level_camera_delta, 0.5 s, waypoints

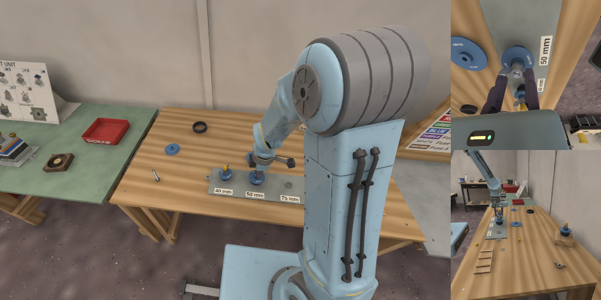R 121 565 376, 0 100 -1, 4 -1 -100, 32. Base. Camera 653, 0 76 66, 100 0 0

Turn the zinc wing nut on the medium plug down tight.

R485501508499627499499 B500500500
